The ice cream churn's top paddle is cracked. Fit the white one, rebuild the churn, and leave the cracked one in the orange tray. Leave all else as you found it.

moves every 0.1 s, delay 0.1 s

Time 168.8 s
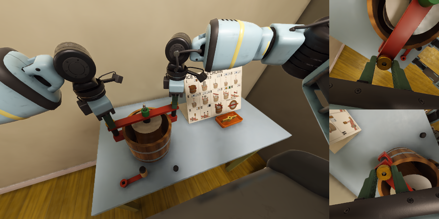C545 R511579336500600500493500400038e585518313 L453579311500600500565500424040e394540263 E482545

L500500500
R500497500 L500498500e501504501
R500494500 L500495500e501505501
R500488498500496500500 L501488499500496500500e503495502
R500479496500488500500 L501477497500488501500e501477499
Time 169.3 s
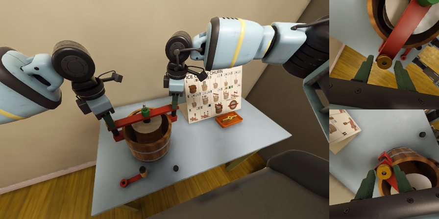C545 R511578336500600500492500400039e585517313 L453578311500600500565500424045e394541264 E482545

R500478488500475500500 L502477491500477501500e497466494
R501485478500462500500 L503486483500466500500e493476491
R502494472500454500500 L504499477500459499500e491485490
R501501473500452499500 L504510476500454500500e490492490
R501506474500451499500 L504517477500451500500e491498492
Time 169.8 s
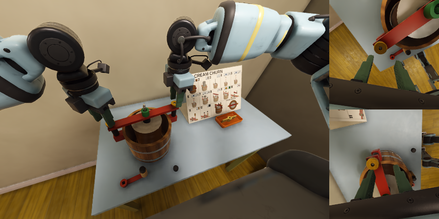C545 R511570329500600500537500407039e587515311 L454570305500600500590500456045e392529260 E482545

R501509476499450500500 L504519480500449500500e492502494
R501510477499449500500 L503520482500448500500e493502495
R501512478500449500500 L503520483500448500500
R501512480500449500500 L503520484500449500500
R501513481499449500500 L503521485500449500500
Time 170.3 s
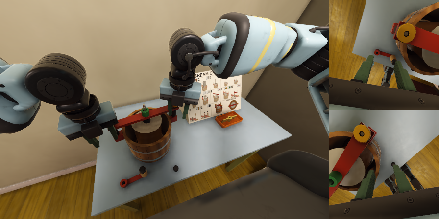C545 R512574314500600501599500485039e590520312 L456581293500600500583500555045e388529257 E482545

R501514482500449499500e500510503 L503521487500448500500e496504498
R501516483500449499500e499509503 L502521487500448500500e496504498
R501516484499449500500e499511503 L502520488500449500500e497505499
R501516485499448500500e499513503 L502522488500448500500e497507499
R501517487500449500500e498513503 L502523489500448500500e499507500
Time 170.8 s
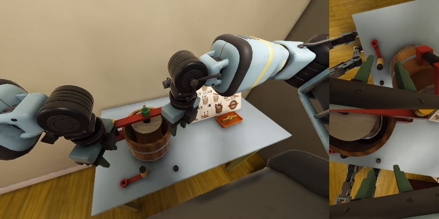C545 R513582304500600500568500574039e590526314 L458592285500600500502500600045e386533256 E482545

R500518487500449500500e498512504 L502523489500449500500
R500519487500449500500e497513503 L502524489500448500500e500507501
R501519488500449499500e498515503 L502525490500448500500e499515501
R501519490500449500500e497512502 L502526491501449500500e498519500
R501521490499448500500e496512501 L501529491501449500500
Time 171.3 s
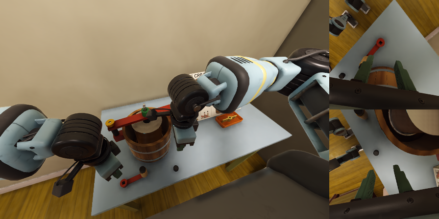C545 R513592297500600501477499597039e588533315 L459605279500600500418500557045e386538256 E482545

R500521491499448499500e496513502 L501530493500449500500
R500522491500449499500e497513503 L501533494500451500500
R500523492500449500500e497513502 L500531496500461500500
R501524493500449500500e497513501 L500523498500475500500
R501525495500449500500e496511500 L500513500501488500500
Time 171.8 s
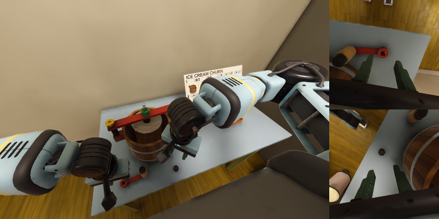C545 R513604292500600500407500535039e587540316 L460622275500600499404499472045e386550256 E482545

R501528495499448500500e496513500
R500530496499449500500e496512501 L500501500
R500531497500452500500 L500500500500500500500
R500528498500460500500
R501522499500475499500
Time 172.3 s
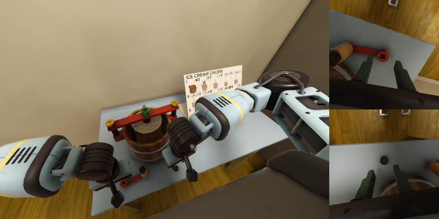C545 R513620290500600500417500444039e584547317 L460625275500600500408500462045e387553256 E482545

R501513500500488500500
R500505500
R500501500
R500500500501500500500
hold
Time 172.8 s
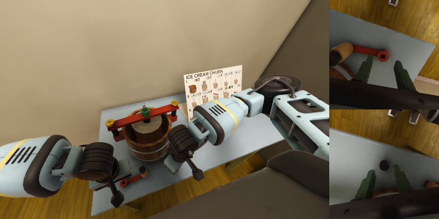C545 R514626290500600500433500426039e583550317 L460625275500600500408500462045e387553256 E482545

hold
R500505500 L501505500
R500510500 L502510500
R500515500 L502514500500499500500
R499517501 L501516500
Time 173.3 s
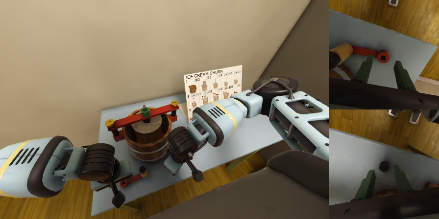C545 R514628290500600500433500426039e583552317 L460627275500600500408500462045e387554257 E482545

R500514500 L500514500
R500509500 L500509500
R500505500 L500504501
hold
hold
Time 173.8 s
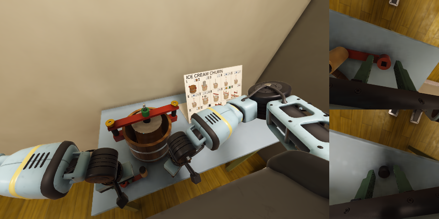C545 R513635290500600500433500426039e582556316 L460633275500600500408500461045e388558257 E482545

hold
R500500500500500500461 L500500499500500500460
L500500500500500500460
L500500500500500500463
hold
hold
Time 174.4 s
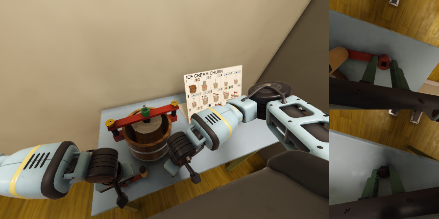C545 R513635290500600500433500426023e582556316 L460633275500600500408500461028e388558256 E482545

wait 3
R500497500 L500498500
R500493500 L500494500
R503484500500501500500 L500482501
R509471500500503500500 L501467501
R517460504500505500500e523472497 L502453503e497473501
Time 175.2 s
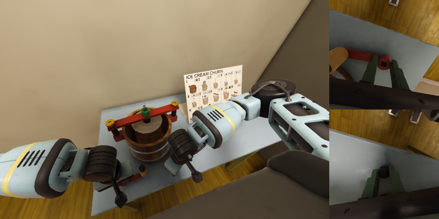C545 R515629290500600500432500427022e583554316 L460628275500600500408500461027e388556256 E482545

R523453510499508500500e532467492 L503444506e499466503
R525450516499510500500e537468488 L505441509e501464503
R523450521500510499500 L506442512e506466505
R519451527500511499500 L507443517e507467505
R515453531500512500500 L509444521e511470507
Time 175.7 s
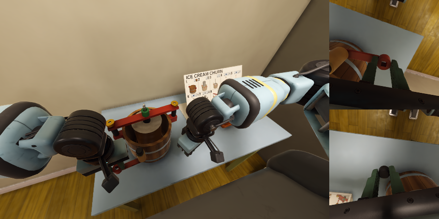C545 R526603298500600501421500439022e600537311 L462598280499600500408499461027e388539258 E482545

R511453534500512500500 L511447526e515472509
R507453536500511500500 L513449531500501499500
R503454537500511500500 L515453535
R500455537500511499500 L516458539
R497455537500510499500 L518462543
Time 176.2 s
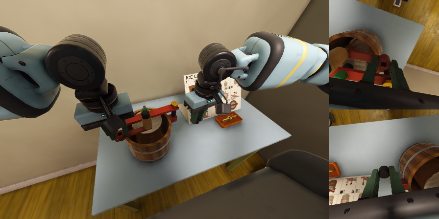C545 R531578317500600500409500458022e608527306 L469571297500600499408500462027e398525264 E482545

R496457535500508500500 L519467547
R497464529501506500500e486483502 L520477548
R499475519501504500500 L520489548e544493516
R499486510 L515500539e535499512
R500495504500501500500 L509509524e519504507
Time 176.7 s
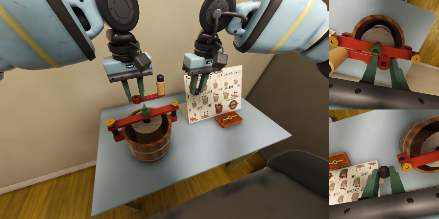C545 R529558332500600500405500469022e601518307 L480557322500600499408500462027e419518273 E483545

L504511512
L501506505
hold
hold
hold
L502502495
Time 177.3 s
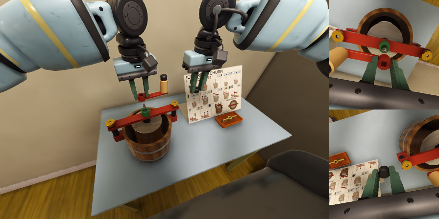C545 R529558333500600500405500469022e601518307 L482561326500600500408500462027e425519275 E482545

L505505491
L504508493
L502511496
L500513499
L500513500
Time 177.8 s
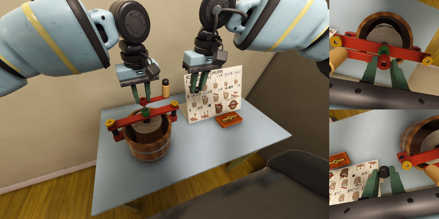C545 R529558333500600500405500469022e601518307 L483564323500600500408500462027e424521275 E482545

L500512500
L500511500
L500510500
L500508500
L500505500
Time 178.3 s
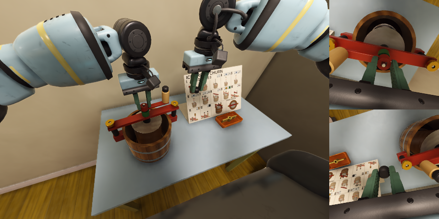C545 R529558333500600500405500469022e601518307 L483571323500600500408500462027e423525276 E482545

hold
hold
L500503500500500500517
hold
hold
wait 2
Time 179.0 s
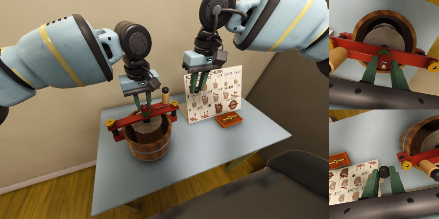C545 R529558333500600500405500469022e601518307 L483572324499600500408500462029e423525276 E482545

hold
hold
L500496500
L500491500
L500480499
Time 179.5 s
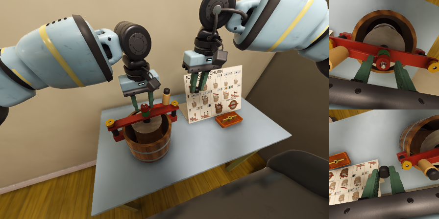C545 R529558333500600500405500469022e601518307 L483571324500600500408500462044e422525276 E482545

R499500499 L497471498e501484496
R493500496 L486472492e490484493
R485500492 L474478486e475488488
R472499483 L461486479e461492482
R461497476 L452492474
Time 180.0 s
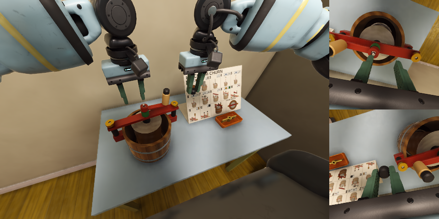C545 R524558330500600500405500469022e598517308 L475559319500600501408500462044e417519273 E482545

R453495475 L448498471
R448494478e454487508 L448500471499500500500
R445496487e449488506 L449501471
R445498498e447492504 L449502471
R452505509 L451502473
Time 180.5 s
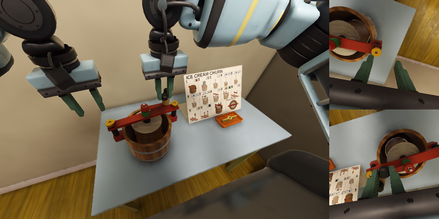C545 R497556319501600500405500469022e577511312 L447557304500600501408500462044e391520257 E482545

R461511518 L455500475
R477514518 L468499482
R490513512 L480498489e488500482
R498508507 L492499495
R500503502
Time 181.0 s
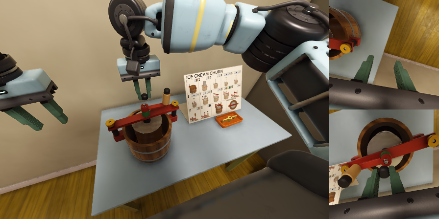C545 R482561326500600500405500469022e559514313 L429557293500600500408500462044e377523241 E482545

L500500500
hold
hold
R499501495
R498502490
R498506491
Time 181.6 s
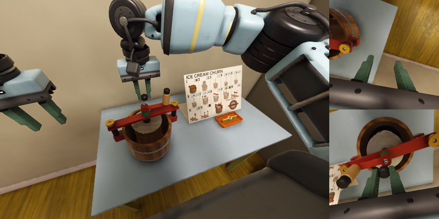C545 R482562326500600500405500469022e559514314 L429557293500600500408500462044e376523240 E482545

R499510495
R500512498
R500511500
R500510500
R500510500
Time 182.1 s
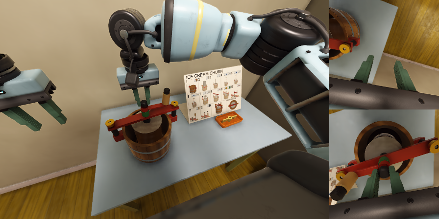C545 R482566323500600500405500469022e559516314 L429557293500600500408500462044e376523240 E482545

R500510500
R500514500
R500517500
R500520500
hold
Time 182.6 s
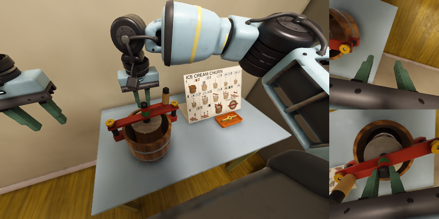C545 R481568323499600501405500469022e559518315 L429557293500600500408500462044e376523241 E482545

hold
hold
R500514500
R500507500e500500500
R500499500e500494498
R500493500e500494498
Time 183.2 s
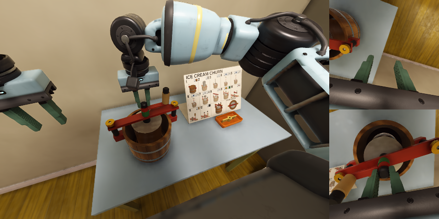C545 R481568323500600500405500469022e559517315 L429557293500600500408500462044e376523241 E482545

R500492500e500497499
hold
hold
hold
R500500500
R500502499
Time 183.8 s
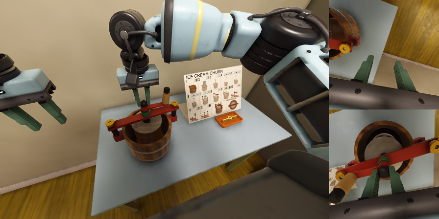C545 R482566323500600500405500469022e559516314 L429557293500600500408500462044e376523240 E482545

R500504499
R500503500
R500502500
hold
hold
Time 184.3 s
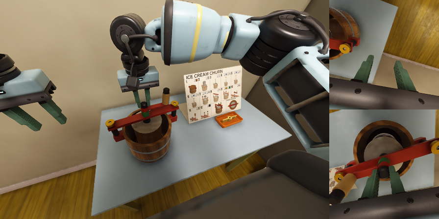C545 R481568323500600500405500469022e559517314 L429557293500600500408500462044e376523240 E482545

hold
hold
R500501500500500500517
hold
hold
hold
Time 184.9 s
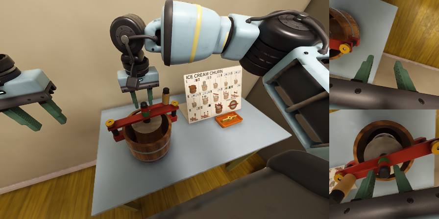C545 R481568323500600500405500469039e559517314 L429557293500600500408500462044e376523240 E482545

R500498500
R500495500
R502488498
R504479495
R513475489
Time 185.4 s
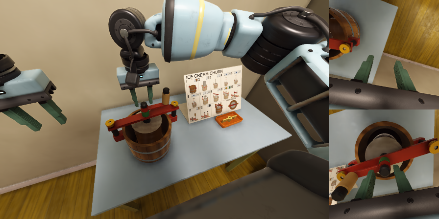C545 R482564322500600500405500469039e559515314 L429557293500600500408500462044e376523240 E482545

R528479482
R542486483
R552493489e552498495
R557498498e555501492
R559502505
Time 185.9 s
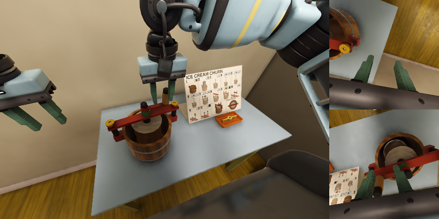C545 R502556316500600500405500469039e576511312 L429557293500600500408500462044e376523240 E482545

R558503512
R556504518
R553503521e543512484
R550502522e537510483
R541500519
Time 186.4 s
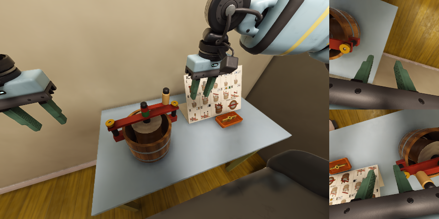C545 R533557324499600500405499469039e604518305 L429557293500600500408500462044e376523240 E482545

R528500513
R515499507
R506500502
hold
hold
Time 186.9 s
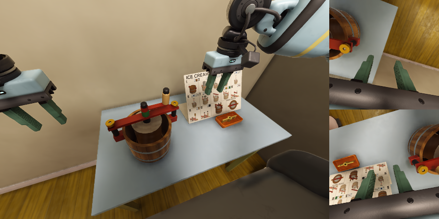C545 R544557329500600500405500469039e613521300 L429557293500600500408500462044e376523240 E482545

hold
hold
hold
hold
hold
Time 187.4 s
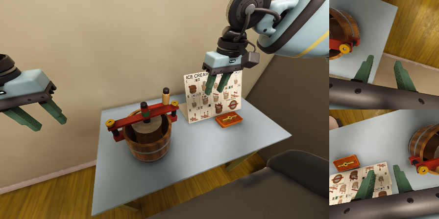C545 R543557329500600500405500469039e613521300 L429557293500600500408500462044e376523240 E482545

hold
hold
hold
hold
hold
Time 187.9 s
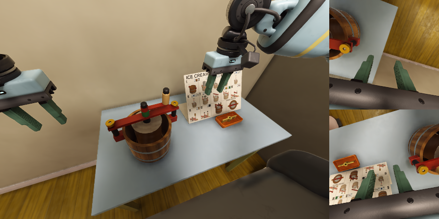C545 R543557329500600500405500469039e613521300 L429557293500600500408500462044e376523240 E482545

done
